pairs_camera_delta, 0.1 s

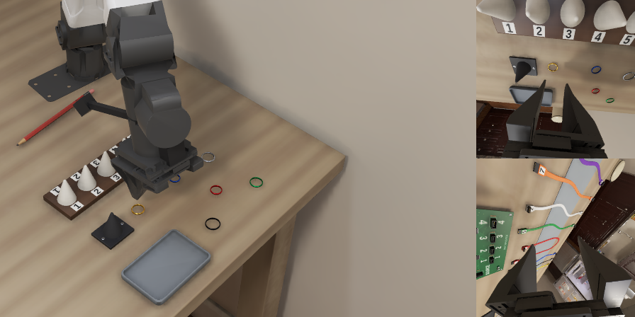R -523 167 887, 47 87 18, 87 -41 -27, 75. L -135 40 1144, 8 82 57, 72 -44 53, 34. Camera 897, 8 -70 -71

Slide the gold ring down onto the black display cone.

L: position x=-5 y=+4 z=+3 rotation rx=+0.3 ry=-0.1 rz=-0.1
